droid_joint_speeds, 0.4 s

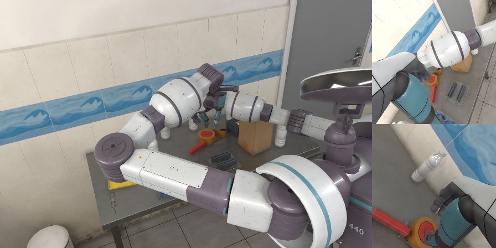R joints 76 21 -60 66 35 -67 20, 935 -117 988, 6 -23 -97, 96 27 0, 47, tips 21 24 153, 29 91 154, 6 92 154. L joints 107 42 -78 118 80 -70 34, 597 0 1269, 1 0 -100, -71 71 0, 85, tips 21 14 152, 21 -129 153, 9 -55 93. Torso joints 546. Base. Camera -288 642 1942, 74 -39 -55, -50 -86 -5

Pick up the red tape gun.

[-0.14, -0.11, -0.06, -0.24, -0.13, 0.29, -0.02, 0.60, 0.000, 0.000, 0.000, 0.000, 0.000, 0.000, 0.000, 0.000, 0.000, 0.00, 0.00, 0.00, 0.00, 0.00, 0.00, 0.00, 0.28, 0.000, 0.000, 0.000, 0.000, 0.000, 0.000, 0.000, 0.000, 0.000, 0.000, 0.000, 0.000, 0.000]
